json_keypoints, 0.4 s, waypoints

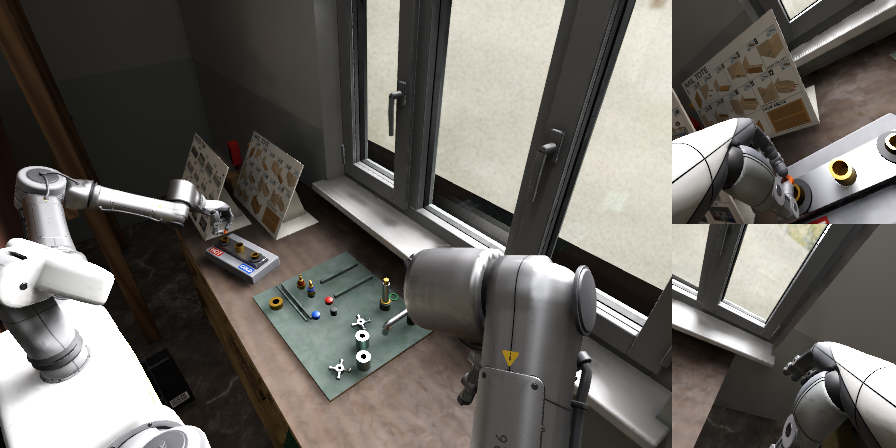R 454 -480 1224, 0 1 -100, 88 -48 0, 104, tips 9 -10 133, 25 112 135, 7 113 135, -11 113 131. L 581 551 889, 0 -1 -100, -96 -27 0, 1, tips 18 -38 123, 19 -64 125, 7 -48 70, -11 -45 62. Base. Camera 101 -566 1690, 55 61 -57, 71 -70 -5
{"right": {"points": [453.9, -480.8, 1344.3, 399.7, -450.6, 1224.4, 508.6, -509.4, 1224.2], "thumb": [8.8, -10.0, 133.1], "index": [24.9, 112.2, 134.9], "middle": [6.5, 112.7, 135.3], "ring": [-11.4, 113.1, 131.3]}, "left": {"points": [581.4, 551.5, 1009.5, 570.9, 547.8, 889.5, 591.3, 553.5, 889.4], "thumb": [17.6, -38.3, 123.0], "index": [18.8, -63.9, 124.7], "middle": [7.1, -47.7, 70.0], "ring": [-10.7, -45.4, 62.3]}, "base": [0.0, 0.0, 0.000]}

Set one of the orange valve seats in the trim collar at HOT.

{"right": {"points": [454.5, -481.0, 1344.1, 400.3, -450.6, 1224.2, 509.1, -509.4, 1223.9]}, "left": {"points": [580.7, 564.0, 1000.2, 570.6, 560.9, 880.3, 589.9, 566.0, 880.2], "thumb": [18.6, -44.4, 121.0], "index": [19.9, -57.0, 121.7], "middle": [7.1, -47.7, 70.6], "ring": [-10.7, -45.1, 62.5]}}
